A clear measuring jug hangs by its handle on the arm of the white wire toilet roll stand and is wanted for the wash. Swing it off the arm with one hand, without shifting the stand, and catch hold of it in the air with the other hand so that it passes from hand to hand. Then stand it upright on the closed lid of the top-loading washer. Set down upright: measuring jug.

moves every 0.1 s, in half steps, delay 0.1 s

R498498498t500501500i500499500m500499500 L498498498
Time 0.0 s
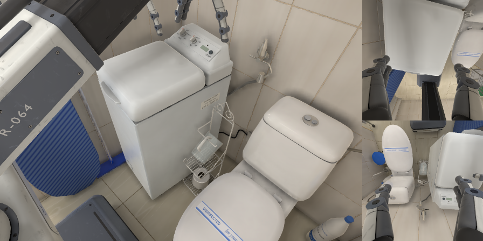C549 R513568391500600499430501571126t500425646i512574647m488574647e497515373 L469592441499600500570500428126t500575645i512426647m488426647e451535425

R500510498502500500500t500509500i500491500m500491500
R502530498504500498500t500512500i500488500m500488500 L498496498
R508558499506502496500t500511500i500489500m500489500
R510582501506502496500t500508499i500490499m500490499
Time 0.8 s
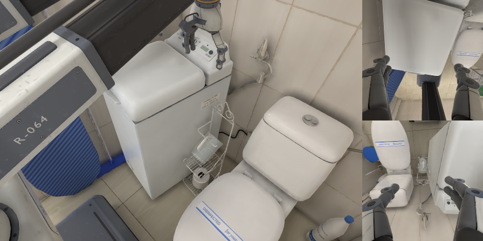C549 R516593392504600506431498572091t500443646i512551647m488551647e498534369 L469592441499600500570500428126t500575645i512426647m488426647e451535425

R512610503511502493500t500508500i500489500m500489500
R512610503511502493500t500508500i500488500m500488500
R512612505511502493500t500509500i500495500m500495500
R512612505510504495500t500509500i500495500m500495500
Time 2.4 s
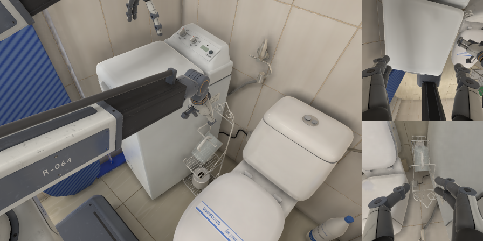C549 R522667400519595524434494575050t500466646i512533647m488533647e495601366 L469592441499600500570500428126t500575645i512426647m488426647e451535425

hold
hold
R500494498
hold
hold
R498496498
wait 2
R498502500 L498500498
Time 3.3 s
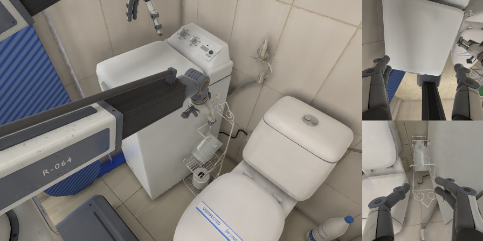C549 R522666399519595524434494575050t500466646i512533647m488533647e495600366 L469592441499600500570500428126t500575645i512426647m488426647e451535425

R498512500e500514502 L498510498e500514500
R498524498e500528500 L498526498e500528500
R500538498e500540500 L498540498e500544500
R500548498e500550500 L500548500e500550500
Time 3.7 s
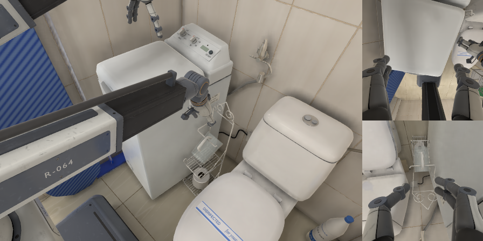C549 R522669400519595524434494575050t500466646i512533647m488533647e495603366 L469595441499600500570500428126t500575645i512426647m488426647e451538425

R498552498e500554502 L500552500e500554500
R498550498e500552500 L498550498e500552500
R500546500e500550502 L498546498e498550498
R500544500e500546502 L498544498e498548500
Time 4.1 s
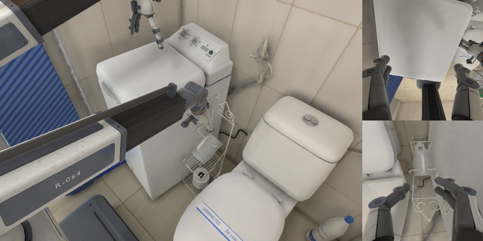C549 R522680399519595524434494575050t500466646i512533647m488533647e495614366 L469605442499600500570500428126t500575645i512426647m488426647e451548425

R500540500e500544502 L498542498e500544500
R498538498e500542500 L498538498e500542500
R498540498e500544500 L498540498e500544500
R498546500e500548500 L500546498e500548500
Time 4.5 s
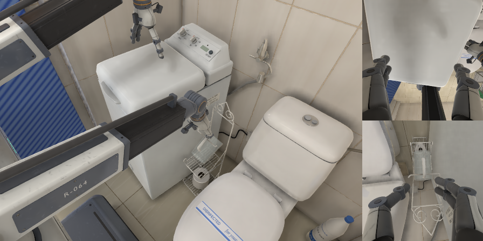C549 R522689399519595524434494575050t500466646i512533647m488533647e495623366 L469615441499600500570500428126t500575645i512426647m488426647e451558425

R500538500e500540502 L498538498e500542498
R500534500e500538500 L498534498e500540500
R500530498e500536500 L498530500e500536500
R498524498e500528500 L500524500e500526502
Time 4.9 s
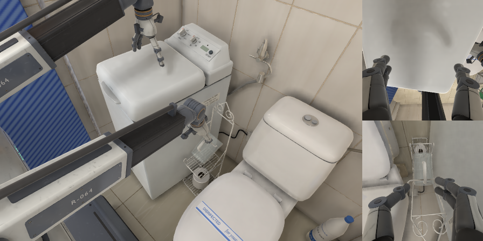C549 R522698400519595524434494575050t500466646i512533647m488533647e495632366 L469623441499600500570500428126t500575645i512426647m488426647e451566425

hold
L498498498
hold
hold
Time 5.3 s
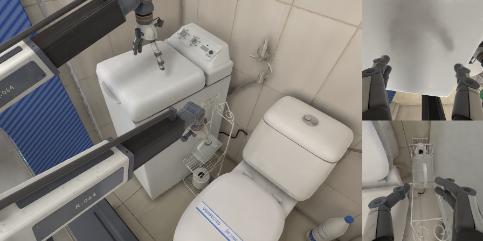C549 R522701399520595524434494575050t500466646i512533647m488533647e495635366 L469626441499600500570500428126t500575645i512426647m488426647e451570425

hold
R498512502504500494500t500504500i500495500m500495500
R498526504509500489500t500508500i500493500m500493500
R497542508513502483500t500509498i500493499m500493499
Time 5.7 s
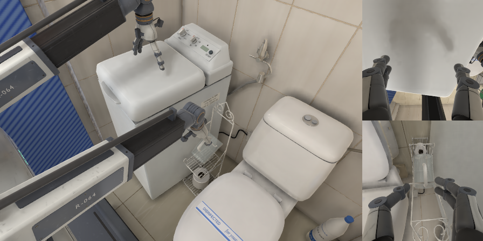C549 R522702400521595525434494575049t500466646i512532647m488532647e494636366 L469627441499600500570500428126t500575645i512426647m488426647e451570425

R495552510515502481500t500503500i500497500m500497500
R495556512518502479500t500505500i500495500m500495500
R497554512517500481500t500512497i500490498m500490498
R503548512513500485500t500502500i500497500m500497500
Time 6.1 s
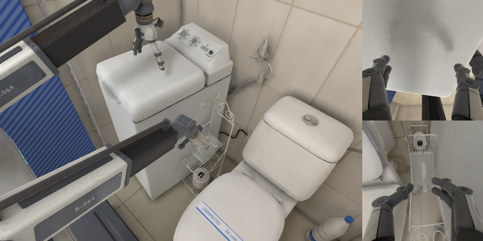C549 R522712402532588534434495575035t500473645i512526647m488526647e488648363 L469627441499600500570500428126t500575645i512426647m488426647e451570425

R509542513509500489500t500507498i500494498m500494498
R511532513507500492500t500496502i500502501m500502501
R509524511
R506512506
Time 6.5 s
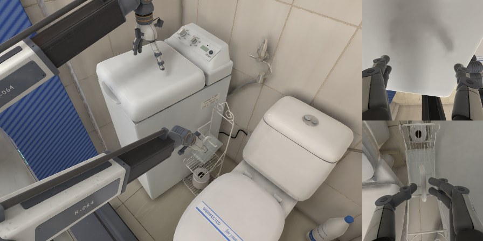C549 R524721405539583540434495575022t500481644i512519645m488519645e486658363 L469627441499600500570500428126t500575645i512426647m488426647e451570425

hold
hold
hold
R498494500t500505500i500495500m500495500
R496492502
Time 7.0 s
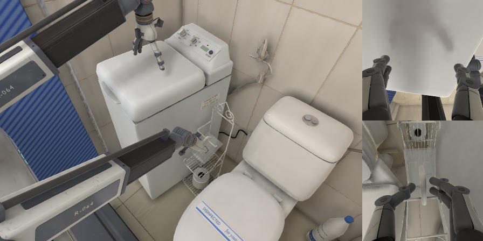C549 R524723406540582541434495575028t500477646i512521647m488521647e487660364 L469627441499600500570500428126t500575645i512426647m488426647e451570425

Rt500505500i500495500m500495500
Rt500505500i500495500m500495500
Rt500505500i500495500m500495500
Rt500505500i500495500m500495500
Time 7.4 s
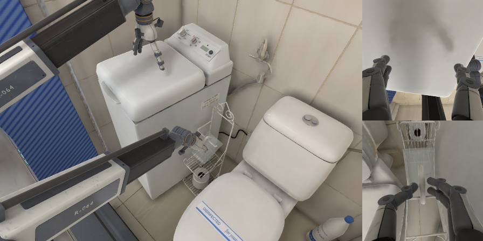C549 R524723406540582541434495575016t500483646i512516647m488516647e486660364 L469627441499600500570500428126t500575645i512426647m488426647e451570425

Rt500505500i500495500m500495500
Rt500501500i500495500m500495500
Rt500504498i500497499m500497499
Rt500510496i500494497m500494497
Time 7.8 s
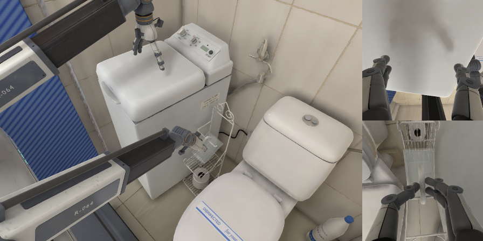C549 R524723406540582541434495575009t500486646i512512647m488512647e486660364 L469627441499600500570500428126t500575645i512426647m488426647e451570425

Rt500516493i500491495m500490495
Rt500516493i500489495m500489495
R500496498i500488495m500488495
R502490498496500500500
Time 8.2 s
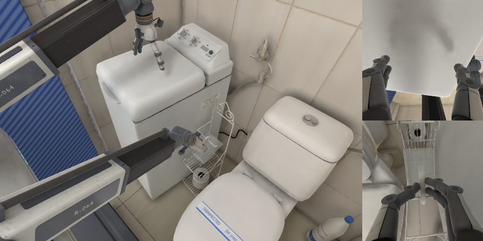C549 R524723406540582541434495575007t500488645i512512646m488511647e486660364 L469627441499600500570500428126t500575645i512426647m488426647e451570425

R502482496492500503500
R504476496485500507500
R506474494481502509500
R510472495479502508500
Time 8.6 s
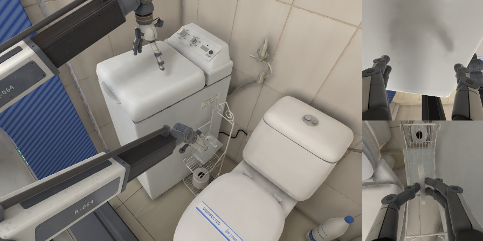C549 R524720406538585536434498575007t500488645i512511646m488511647e488656366 L469627441499600500570500428126t500575645i512426647m488426647e451570425

R513474493477500508500
R517480489477500508500
R521486486479498510500
R526486480485498511500
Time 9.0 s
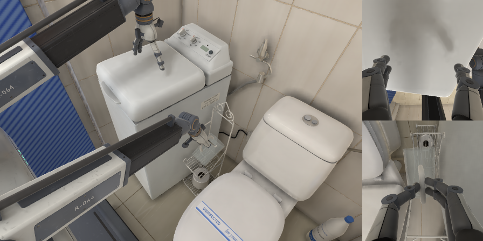C549 R527716404532592522434505575007t500488645i512511646m488511647e493650372 L469627441499600500570500428126t500575645i512426647m488426647e451570425

R528486476489498509500
R526486474495498508500
R524488472499496510500
R520490469501496510500
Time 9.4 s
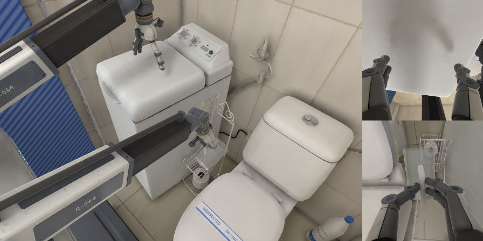C549 R532714399526595515433507574007t500488645i512511646m488511647e501646372 L469627441499600500570500428126t500575645i512426647m488426647e451570425

R520490469503496510500
R520492469507496513500
R521496465511494515500
R517502463513492517500
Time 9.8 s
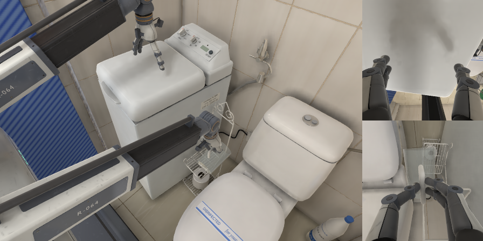C549 R536713393517597518430499572007t500488645i512511646m488511647e509645365 L469627441499600500570500428126t500575645i512426647m488426647e451570425

R513506461517492519500
R507508458519492519500
R499508458519494517500
R493506461519494515500
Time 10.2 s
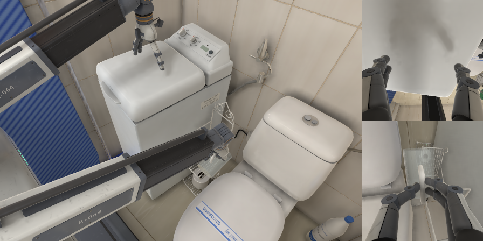C549 R539715386504596529428482567007t500488645i512511646m488511647e518646353 L469627441499600500570500428126t500575645i512426647m488426647e451570425

R491502465519494511500
R489498465519496509500
R487496465517496509500
R489492465517496509500
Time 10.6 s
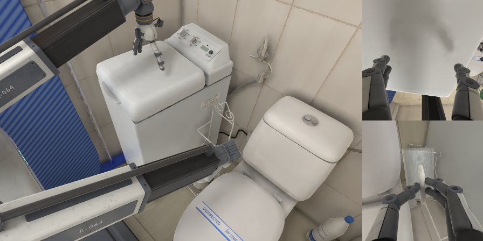C549 R537716379494591541428467561007t500488645i512511646m488511647e521650341 L469627441499600500570500428126t500575645i512426647m488426647e451570425

R490486467519496509500
R488480467519496507500
R486474467520496505500
R483464465522498506500
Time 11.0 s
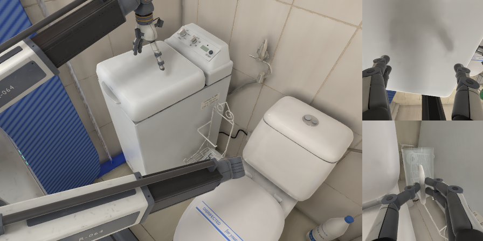C549 R534714373487584552428456554007t500488645i512511646m488511647e522651329 L469627441499600500570500428126t500575645i512426647m488426647e451570425

R481456464524498506500
R481448464524500504500
R482446467524500504500
R480442468524500502500
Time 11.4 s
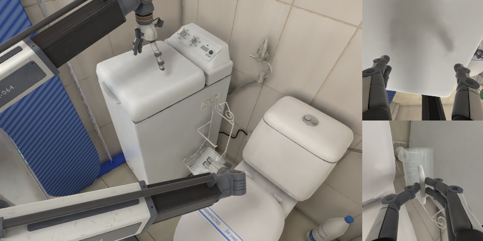C549 R531706366484575565430445545007t500488645i512511646m488511647e520649317 L469627441499600500570500428126t500575645i512426647m488426647e451570425

R480438468522500502500
R478424474520500498500
R477410484519498493500
R473398490519496489500
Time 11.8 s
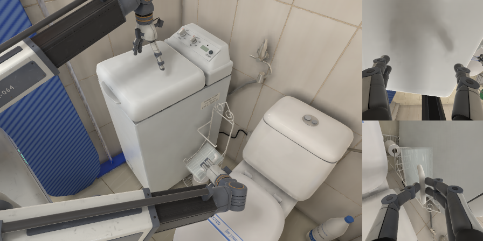C549 R527693360484564575430439537007t500488645i512511646m488512647e515643306 L469627441499600500570500428126t500575645i512426647m488426647e451570425

R473390492521494488500 L498496498
R472386496521494488500 L498484496502494498500
R474386500521494486500 L500468496502488498500
R474388504521492484500 L500454494502484496500
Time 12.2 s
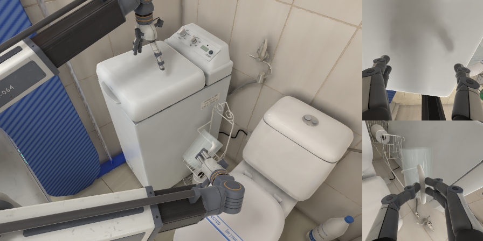C549 R522671359486554583424441526007t500488645i512511646m488512647e507629301 L469626441499600500571501429126t500575645i512426647m488426647e451569425

R473388510521492484500 L501446492502480496500
R473388516523492482500 L501438490504476494500
R470390520523492482500 L501434492504474494500
R470390522523492482500 L501432492504474494500
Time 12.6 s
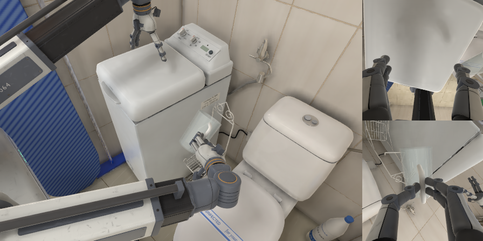C549 R517649361488544589416448514007t500488645i512511646m488512647e501616299 L470616440502600503580500440126t500575645i512426647m488426647e450561423

R470392524522492480500 L501432492504476494500
R468392528522492480500 L501432490504476494500
R465396533522490480500 L501432490504474494500
R459400541522488480500 L503432490504474496500
